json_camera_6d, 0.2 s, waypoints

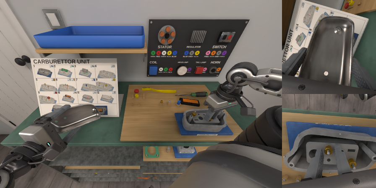R 302 100 441, 0 77 64, -95 19 -23, 24. L -258 91 378, 18 -46 87, 11 89 45, 89. Base. Head -33 40. Camera 449, 0 -77 -64
{"right": {"position": [0.302, 0.100, 0.441], "rotation": [0.297, 0.614, -0.731, -0.955, 0.187, -0.231], "gripper": 0.024}, "left": {"position": [-0.258, 0.091, 0.378], "rotation": [0.976, -0.017, -0.216, 0.114, 0.887, 0.448], "gripper": 0.089}, "base": [0.000, 0.000, 0.000], "head": [-0.575, 0.698]}

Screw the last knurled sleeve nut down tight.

{"right": {"position": [0.302, 0.100, 0.442], "rotation": [0.297, 0.608, -0.736, -0.955, 0.186, -0.232], "gripper": 0.018}, "left": {"position": [-0.258, 0.092, 0.378], "rotation": [0.976, -0.016, -0.216, 0.114, 0.886, 0.450], "gripper": 0.079}, "base": [0.000, 0.000, 0.000], "head": [-0.575, 0.698]}
